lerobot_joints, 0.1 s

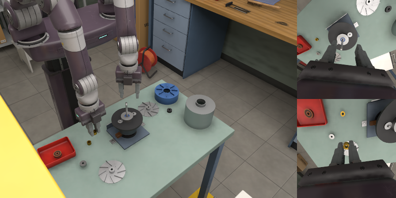R joints -5 43 29 99 1 10 4, 411 -156 150, 0 0 -100, 0 100 0, 17. L joints -26 26 40 94 1 19 -17, 382 34 210, 0 0 -100, 67 75 0, 52. Torso joints 879. Base. Camera 1041 -425 886, -57 49 -66, 64 77 2
{"right_j1.pos": -5.4, "right_j2.pos": 42.9, "right_j3.pos": 28.6, "right_j4.pos": 98.5, "right_j5.pos": 0.9, "right_j6.pos": 9.8, "right_j7.pos": 4.4, "right_grip.pos": 18, "left_j1.pos": -25.5, "left_j2.pos": 26.3, "left_j3.pos": 39.5, "left_j4.pos": 94.4, "left_j5.pos": 0.5, "left_j6.pos": 19.3, "left_j7.pos": -16.8, "left_grip.pos": 55, "t1.pos": 878.6, "forward.pos": 0.0, "left.pos": 0.0, "turn_left.pos": 0.0}

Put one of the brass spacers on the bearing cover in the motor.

{"right_j1.pos": -8.2, "right_j2.pos": 36.2, "right_j3.pos": 26.9, "right_j4.pos": 102.5, "right_j5.pos": 0.5, "right_j6.pos": 14.7, "right_j7.pos": 7.5, "right_grip.pos": 0, "left_j1.pos": -18.9, "left_j2.pos": 21.9, "left_j3.pos": 42.3, "left_j4.pos": 100.5, "left_j5.pos": -0.4, "left_j6.pos": 15.6, "left_j7.pos": -14.9, "left_grip.pos": 51, "t1.pos": 878.6, "forward.pos": 0.1, "left.pos": 0.1, "turn_left.pos": 0.0}
